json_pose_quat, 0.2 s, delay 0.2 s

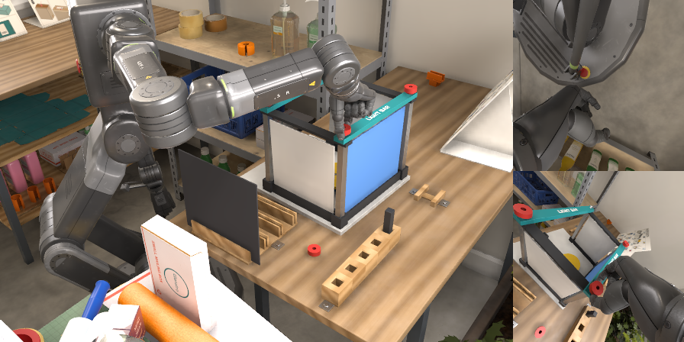R 392 -489 1070, 1 1 -100, 74 68 2, 12, tips 14 28 124, 16 66 125, 7 43 65, -10 40 58, -21 41 52. L 55 308 389, 14 72 -68, -8 69 72, 27, tips 15 -17 124, 15 -76 126, 7 -44 74, -10 -40 66, -21 -39 59. Base. Camera -69 -1364 1629, 24 79 -56, 95 -32 -5
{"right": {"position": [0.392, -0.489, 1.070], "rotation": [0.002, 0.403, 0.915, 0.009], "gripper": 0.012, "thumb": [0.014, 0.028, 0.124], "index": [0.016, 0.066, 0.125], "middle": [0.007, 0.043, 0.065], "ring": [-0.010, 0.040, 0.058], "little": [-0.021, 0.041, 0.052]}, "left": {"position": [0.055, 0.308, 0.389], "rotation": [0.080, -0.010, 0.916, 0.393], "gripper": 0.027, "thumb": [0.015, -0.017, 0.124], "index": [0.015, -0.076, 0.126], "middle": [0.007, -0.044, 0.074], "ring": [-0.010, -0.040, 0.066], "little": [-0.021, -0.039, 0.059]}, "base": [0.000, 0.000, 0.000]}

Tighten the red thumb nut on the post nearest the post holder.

{"right": {"position": [0.393, -0.488, 1.070], "rotation": [0.008, 0.720, 0.694, 0.010], "gripper": 0.000, "thumb": [0.018, 0.036, 0.122], "index": [0.016, 0.058, 0.123], "middle": [0.007, 0.044, 0.063], "ring": [-0.011, 0.042, 0.056], "little": [-0.022, 0.042, 0.051]}, "left": {"position": [0.055, 0.309, 0.389], "index": [0.015, -0.075, 0.126], "ring": [-0.010, -0.040, 0.065]}}
